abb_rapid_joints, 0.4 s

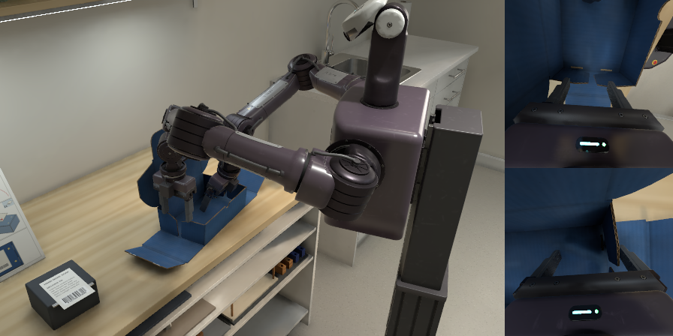R joints 93 38 -115 103 -59 -26 160, 532 -167 18, 41 -6 -91, -14 -99 0, 110. L joints 105 7 -119 73 -68 22 58, 548 37 89, 0 0 -100, -99 14 0, 72. Torso joints 741. Base. Camera -35 983 850, 31 -81 -49, -93 -36 1
T_ROB_R: MoveAbsJ [93.2,37.9,-115.3,103.2,-58.6,-25.7,159.9], vmax, fine, tool0;
T_ROB_R: g_MoveTo 110.0;
T_ROB_L: MoveAbsJ [104.9,7.3,-118.9,73.1,-67.9,22.0,58.5], vmax, fine, tool0;
T_ROB_L: g_MoveTo 71.6;
Set_torso [740.7];
Set_base [0.0,0.0,0.0];

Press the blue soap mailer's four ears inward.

T_ROB_R: MoveAbsJ [95.3,39.5,-112.8,104.9,-63.6,-21.5,161.7], vmax, fine, tool0;
T_ROB_R: g_MoveTo 70.0;
T_ROB_L: MoveAbsJ [103.9,7.5,-119.3,73.9,-67.0,20.6,59.0], vmax, fine, tool0;
T_ROB_L: g_MoveTo 72.1;
Set_torso [738.8];
Set_base [-0.2,0.0,0.0];
